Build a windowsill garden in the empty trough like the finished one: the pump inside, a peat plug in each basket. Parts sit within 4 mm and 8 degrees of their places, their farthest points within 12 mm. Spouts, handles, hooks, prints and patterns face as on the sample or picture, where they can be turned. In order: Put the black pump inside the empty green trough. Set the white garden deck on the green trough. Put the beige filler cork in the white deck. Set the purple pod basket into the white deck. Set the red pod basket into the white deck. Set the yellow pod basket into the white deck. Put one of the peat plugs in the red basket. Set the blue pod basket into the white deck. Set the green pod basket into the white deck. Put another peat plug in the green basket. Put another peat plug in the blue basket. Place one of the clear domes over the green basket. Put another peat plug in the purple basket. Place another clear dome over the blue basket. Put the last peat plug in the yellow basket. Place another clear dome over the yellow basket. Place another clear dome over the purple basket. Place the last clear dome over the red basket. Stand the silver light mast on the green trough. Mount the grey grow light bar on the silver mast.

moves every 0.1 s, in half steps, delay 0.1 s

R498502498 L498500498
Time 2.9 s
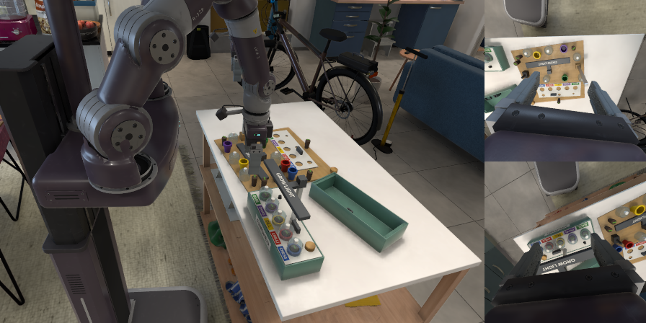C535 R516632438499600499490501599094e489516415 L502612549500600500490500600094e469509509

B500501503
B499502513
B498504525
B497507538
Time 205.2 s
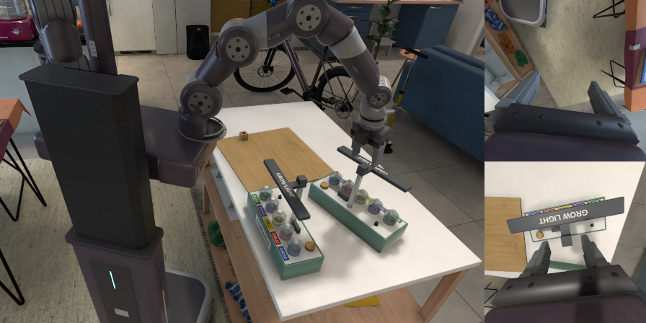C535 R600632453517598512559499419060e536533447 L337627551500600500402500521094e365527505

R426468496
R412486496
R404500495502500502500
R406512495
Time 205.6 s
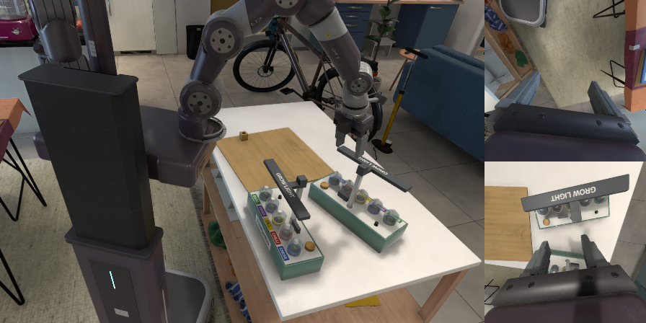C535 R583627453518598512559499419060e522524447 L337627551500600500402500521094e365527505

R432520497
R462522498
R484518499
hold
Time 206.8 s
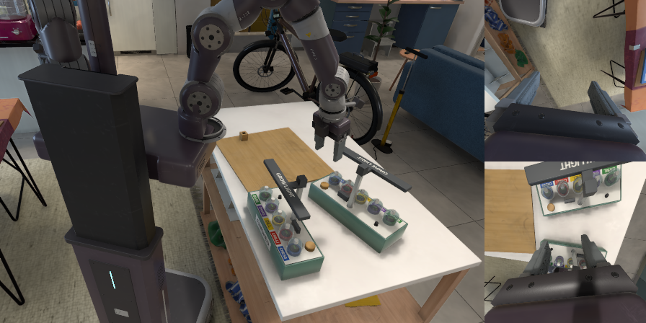C535 R573631452516598513559501419060e518522447 L337627551500600500402500521094e365527505

hold
hold
hold
hold
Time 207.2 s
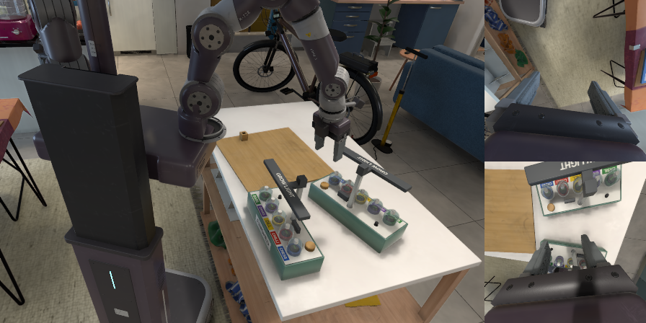C535 R573631452516598513559501419060e519522447 L337627551500600500402500521094e365527505

done
